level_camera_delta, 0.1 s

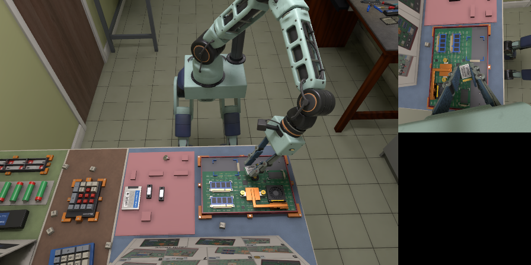R 158 723 407, -42 90 -12, -28 -1 96, 29. Base. Camera 1648, -1 80 60, 100 2 0

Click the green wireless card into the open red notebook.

R549505499500518500491 B500500500
